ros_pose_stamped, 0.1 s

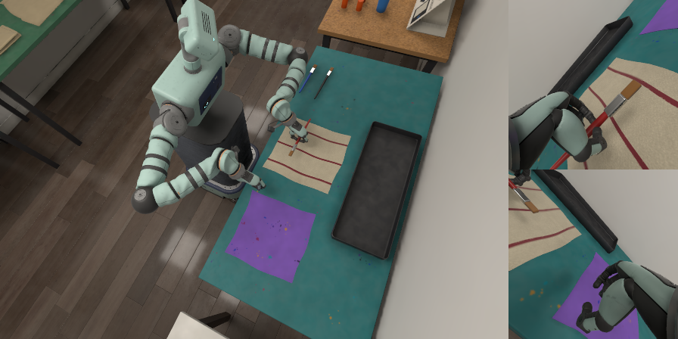R 461 -268 92, 0 0 -100, 100 0 0, 17, tips 14 19 91, 14 60 92, 5 37 63. L 536 9 60, 3 0 -100, -100 0 -3, 2, tips 15 -27 90, 16 -47 92, 5 -37 53. Base. Camera 732 -574 1117, -27 33 -91, 89 45 -10
right_pose: {position: {x: 0.4612, y: -0.2676, z: 0.0922}, orientation: {x: 0.706, y: 0.708, z: 0.001, w: 0.001}}
right_gripper: {position: 0.0167}
right_thumb: {thumb_x: 0.0136, thumb_y: 0.0190, thumb_z: 0.0907}
right_index: {index_x: 0.0142, index_y: 0.0601, index_z: 0.0918}
right_middle: {middle_x: 0.0054, middle_y: 0.0366, middle_z: 0.0626}
left_pose: {position: {x: 0.5360, y: 0.0090, z: 0.0597}, orientation: {x: -0.706, y: 0.708, z: -0.009, w: 0.011}}
left_gripper: {position: 0.0023}
left_thumb: {thumb_x: 0.0149, thumb_y: -0.0272, thumb_z: 0.0901}
left_index: {index_x: 0.0155, index_y: -0.0466, index_z: 0.0915}
left_middle: {middle_x: 0.0053, middle_y: -0.0375, middle_z: 0.0526}
base: {forward: 0.0000, left: 0.0000, turn_left: 0.000}

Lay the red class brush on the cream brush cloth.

right_pose: {position: {x: 0.4612, y: -0.2673, z: 0.0923}, orientation: {x: 0.706, y: 0.708, z: 0.001, w: 0.001}}
right_thumb: {thumb_x: 0.0136, thumb_y: 0.0188, thumb_z: 0.0908}
right_index: {index_x: 0.0142, index_y: 0.0602, index_z: 0.0918}
right_middle: {middle_x: 0.0057, middle_y: 0.0366, middle_z: 0.0624}
left_pose: {position: {x: 0.5308, y: -0.0063, z: 0.0322}, orientation: {x: -0.707, y: 0.707, z: -0.027, w: 0.026}}
left_gripper: {position: 0.0002}
left_thumb: {thumb_x: 0.0159, thumb_y: -0.0342, thumb_z: 0.0870}
left_index: {index_x: 0.0167, index_y: -0.0399, index_z: 0.0882}
base: {forward: 0.0001, left: 0.0000, turn_left: 0.000}
